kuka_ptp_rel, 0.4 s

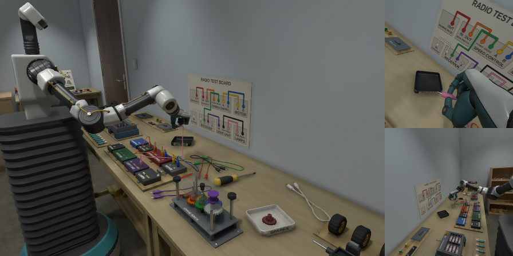R joints 29 49 81 74 -72 -20, 546 -454 135, 8 26 -96, 95 28 15, 0, tips 18 36 106, 19 57 108, 7 45 62, -10 43 56, -22 42 51. Torso joints 341. Base. Camera -87 -1528 533, 53 79 -31, 83 -56 -3

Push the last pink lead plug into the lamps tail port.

PTP_REL {A1 1.15, A2 1.13, A3 1.08, A4 8.38, A5 -5.09, A6 -28.04}
GRIP(0.6)
SET_thumb({thumb_x -2.0, thumb_y -10.0, thumb_z 7.1})
SET_index({index_x -2.2, index_y 8.4, index_z 8.0})
SET_middle({middle_x 0.0, middle_y 1.0, middle_z -1.1})
SET_ring({ring_x 0.0, ring_y 1.2, ring_z -0.5})
SET_little({little_x -0.4, little_y 0.1, little_z -1.3})
